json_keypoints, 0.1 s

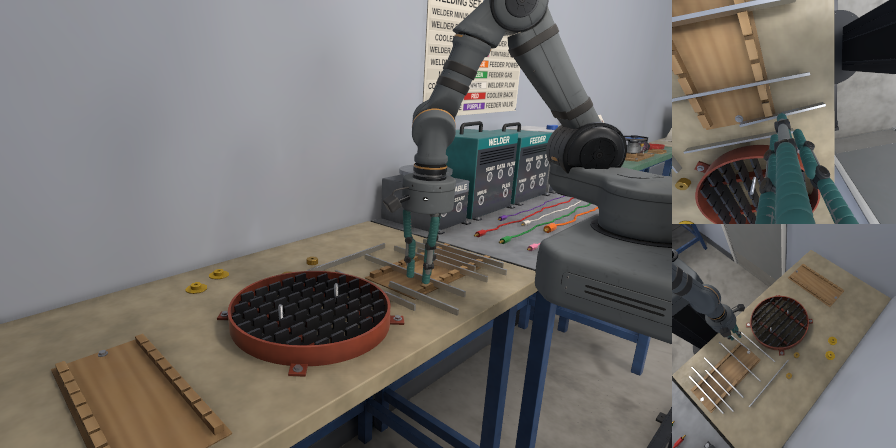R 402 115 69, 3 1 -100, -85 -53 -3, 29. Base. Camera -124 810 440, 72 -63 -30, -66 -75 -1
{"arm": {"points": [399.1, 113.8, 189.0, 422.9, 127.6, 69.6, 381.6, 101.5, 68.4]}, "base": [0.0, 0.0, 0.000]}

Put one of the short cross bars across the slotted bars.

{"arm": {"points": [399.5, 110.8, 172.0, 422.6, 123.6, 52.4, 380.7, 98.3, 51.6]}, "base": [0.0, 0.2, 0.000]}
